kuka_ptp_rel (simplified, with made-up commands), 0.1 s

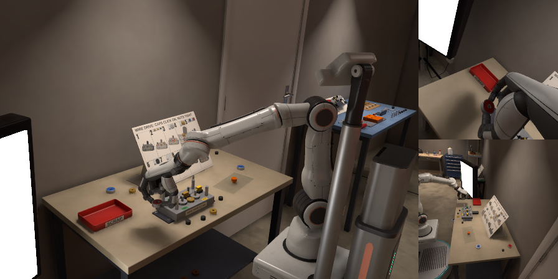R joints -44 0 112 -44 47 41, 499 348 103, 0 1 -100, 99 17 0, 18, tips 24 40 154, 24 94 156, 9 63 90, -14 59 81, -31 59 73. Torso joints 355. Base. Camera -326 1218 794, 55 -77 -34, -80 -60 6

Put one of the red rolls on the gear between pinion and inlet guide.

PTP_REL {A1 3.18, A2 -2.50, A3 1.93, A4 4.14, A5 -1.95, A6 -6.25}
GRIP(2.7)
